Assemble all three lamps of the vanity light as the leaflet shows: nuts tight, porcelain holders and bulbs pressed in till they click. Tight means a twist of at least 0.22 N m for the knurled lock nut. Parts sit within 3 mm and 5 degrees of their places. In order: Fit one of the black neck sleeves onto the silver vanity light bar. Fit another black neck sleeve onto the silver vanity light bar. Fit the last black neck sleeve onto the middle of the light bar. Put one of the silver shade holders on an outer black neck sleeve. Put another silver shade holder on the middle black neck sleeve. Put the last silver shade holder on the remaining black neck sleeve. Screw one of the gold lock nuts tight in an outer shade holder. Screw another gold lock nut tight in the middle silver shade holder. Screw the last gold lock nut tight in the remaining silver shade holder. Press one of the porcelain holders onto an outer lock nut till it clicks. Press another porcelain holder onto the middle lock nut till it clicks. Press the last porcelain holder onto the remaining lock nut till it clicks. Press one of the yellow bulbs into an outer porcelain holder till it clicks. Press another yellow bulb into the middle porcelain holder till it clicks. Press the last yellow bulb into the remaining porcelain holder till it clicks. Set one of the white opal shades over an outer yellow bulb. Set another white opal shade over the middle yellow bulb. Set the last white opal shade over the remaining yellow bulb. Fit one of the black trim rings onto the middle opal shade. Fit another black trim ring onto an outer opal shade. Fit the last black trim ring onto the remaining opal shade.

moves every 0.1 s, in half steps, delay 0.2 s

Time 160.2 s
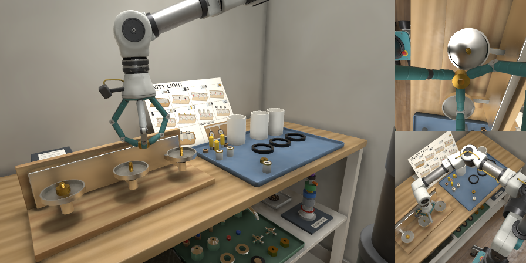C517 R461561392500600500466500594021t500484666i516509666m485509666e538458426

R467510485500450500500
R476514488500452502500
R484522491502460502500
R493530493
R497530496
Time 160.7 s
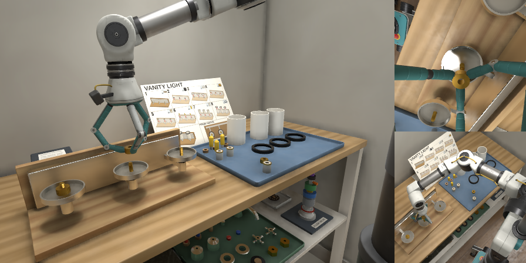C517 R455564390500600500437500578021t500484666i516509666m485509666e533461422

R500520498500496500500
hold
hold
hold
hold
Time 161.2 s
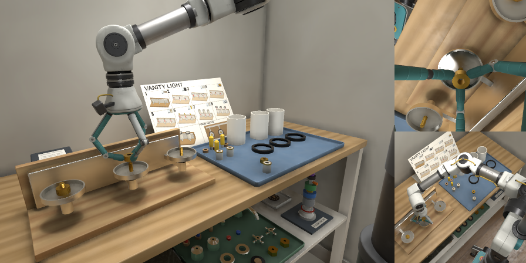C517 R455568390500600500433500574021t500484666i516509666m485509666e532463421

R500500498
R500506498
R500514498
R500518498
R502516498
hold
Rt500506498
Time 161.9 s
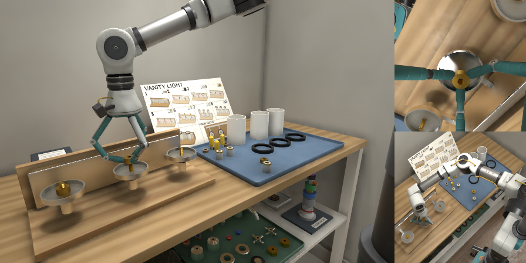C517 R454570390500600500433500574021t500484666i516509666m485509666e532465420

hold
hold
hold
R499506496
R499516496
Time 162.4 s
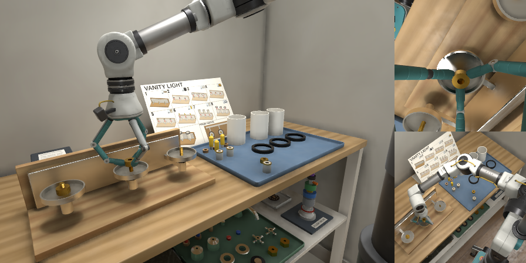C517 R455571390500600500433500574021t500484667i516509666m485509666e532465420

R499522496
R500520498500506500500
R500514498500544500500
R500506498500590500500e495502497
R499502496500626500500
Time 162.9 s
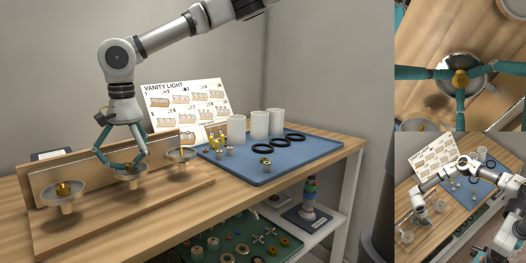C517 R455575390500600500436500577021t500484667i516508666m485509666e531467419

R499502496500646500500
R499502496500652500500
R502502498500656500500
R502500498500656500500
R502500498500656500500
